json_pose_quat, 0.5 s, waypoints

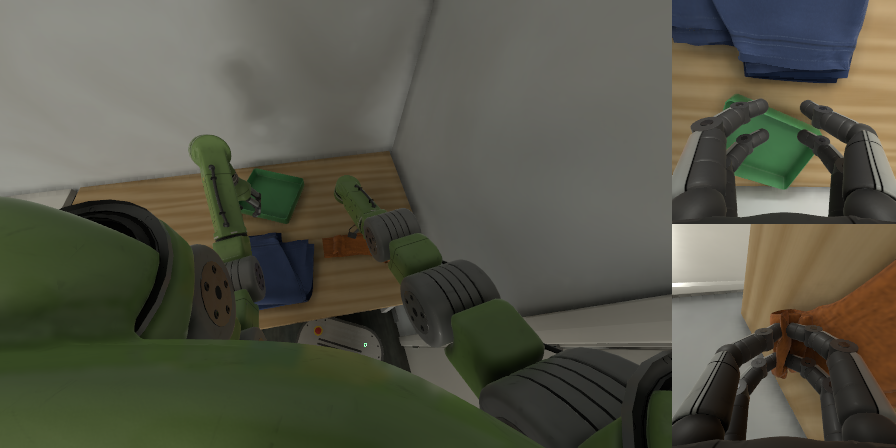R 443 -73 42, -39 -69 -61, 30 54 -79, 0, tips 18 -6 148, 18 10 146, -18 6 145, -18 -10 148. L 403 405 156, 0 0 -100, -41 91 1, 32, tips 18 24 147, 18 -24 146, -18 -24 146, -18 24 146. Base. Camera 97 19 787, 46 12 -88, 26 -97 0
{"right": {"position": [0.443, -0.073, 0.042], "rotation": [0.114, -0.226, -0.870, 0.424], "gripper": 0.000, "thumb": [0.018, -0.006, 0.148], "index": [0.018, 0.010, 0.146], "middle": [-0.018, 0.006, 0.145], "ring": [-0.018, -0.010, 0.148]}, "left": {"position": [0.403, 0.405, 0.156], "rotation": [0.002, 0.210, -0.978, -0.002], "gripper": 0.032, "thumb": [0.018, 0.024, 0.147], "index": [0.018, -0.024, 0.146], "middle": [-0.018, -0.024, 0.146], "ring": [-0.018, 0.024, 0.146]}, "base": [0.000, 0.000, 0.000]}

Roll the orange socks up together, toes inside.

{"right": {"position": [0.448, -0.067, 0.039], "rotation": [0.104, -0.231, -0.885, 0.390], "thumb": [0.018, 0.025, 0.128], "index": [0.018, -0.029, 0.120], "middle": [-0.018, -0.028, 0.121], "ring": [-0.018, 0.031, 0.119]}, "left": {"rotation": [0.002, 0.210, -0.978, -0.003], "index": [0.018, -0.025, 0.146], "middle": [-0.018, -0.025, 0.146]}}
